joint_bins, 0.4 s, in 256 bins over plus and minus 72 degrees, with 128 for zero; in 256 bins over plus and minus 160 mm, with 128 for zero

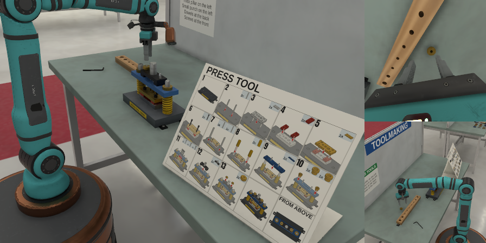R joints 11 -2 104 0 78 55, 622 -106 940, 0 0 -100, 91 41 0, 52. Base. Camera -567 -1053 1418, 74 47 -48, 54 -84 3

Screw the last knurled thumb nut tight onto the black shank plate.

127 130 130 127 124 129 120 128 128 128
